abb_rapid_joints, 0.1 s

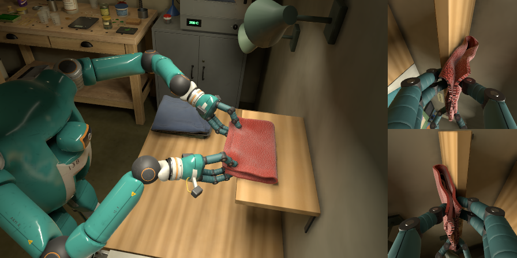R joints 63 35 -24 97 29 -54 -147, 679 -82 1183, 89 41 -20, -21 -1 -98, 9, tips 0 -13 144, 12 14 146, -12 13 145. L joints 82 55 -56 97 40 -44 -121, 676 86 1183, 87 -41 -30, 32 -1 95, 9, tips 0 13 145, 12 -13 146, -12 -13 146. Torso joints 486. Base. Camera 662 -616 1783, -13 74 -66, 98 19 3
T_ROB_R: MoveAbsJ [62.6,35.2,-24.0,97.3,29.5,-53.8,-147.5], vmax, fine, tool0;
T_ROB_R: g_MoveTo 9.1;
T_ROB_R: Set_thumb [0.0,-12.7,144.2];
T_ROB_R: Set_index [11.5,13.5,145.6];
T_ROB_R: Set_middle [-11.5,13.5,145.4];
T_ROB_L: MoveAbsJ [82.4,55.2,-56.4,97.0,40.4,-43.5,-120.6], vmax, fine, tool0;
T_ROB_L: g_MoveTo 9.2;
T_ROB_L: Set_thumb [0.0,13.1,145.0];
T_ROB_L: Set_index [11.5,-13.1,146.1];
T_ROB_L: Set_middle [-11.5,-13.2,146.3];
Set_torso [485.6];
Set_base [0.0,0.0,0.0];

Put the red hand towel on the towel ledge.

T_ROB_R: MoveAbsJ [62.3,35.1,-24.1,97.4,29.2,-53.5,-147.4], vmax, fine, tool0;
T_ROB_R: g_MoveTo 0.0;
T_ROB_R: Set_thumb [0.0,-10.7,143.2];
T_ROB_R: Set_index [11.5,11.5,145.5];
T_ROB_R: Set_middle [-11.5,12.5,145.4];
T_ROB_L: MoveAbsJ [82.4,55.2,-56.5,96.8,40.4,-43.3,-120.6], vmax, fine, tool0;
T_ROB_L: g_MoveTo 0.0;
T_ROB_L: Set_thumb [0.0,9.2,143.0];
T_ROB_L: Set_index [11.5,-10.1,145.1];
T_ROB_L: Set_middle [-11.5,-10.2,145.3];
Set_base [0.1,0.0,0.0];
